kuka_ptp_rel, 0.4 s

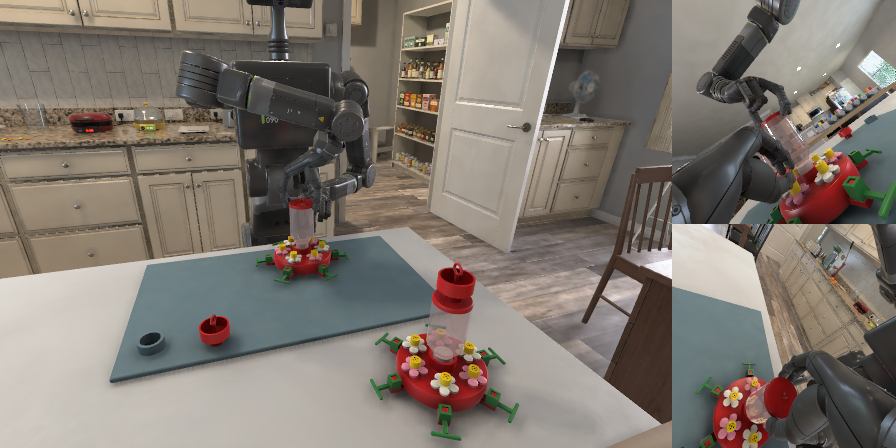R joints 97 2 -106 80 115 -109 -155, 379 -25 173, 0 0 -100, -62 -78 0, 55, tips 15 12 124, 24 81 126, 6 82 125, -10 40 66, -21 39 60. L joints -17 17 -45 119 -90 -30 87, 340 5 82, 79 -25 -56, -54 16 -83, 2, tips 16 -39 123, 24 -56 125, 6 -56 125, -10 -40 66, -21 -39 59. Torso joints 329. Base. Camera 1160 -194 462, -87 29 -39, 31 95 2

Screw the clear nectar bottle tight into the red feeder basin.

R: PTP_REL {A1 -2.19, A2 3.03, A3 1.98, A4 -3.24, A5 6.40, A6 3.26, A7 16.16}
R: GRIP(37.0)
R: SET_thumb({thumb_x 1.8, thumb_y 23.9, thumb_z -4.9})
R: SET_index({index_x -1.3, index_y -9.1, index_z -1.9})
R: SET_middle({middle_x -0.3, middle_y -8.7, middle_z -2.8})
R: SET_ring({ring_x 0.0, ring_y 0.0, ring_z -3.0})
R: SET_little({little_x 0.4, little_y 0.3, little_z -2.6})
L: GRIP(35.7)
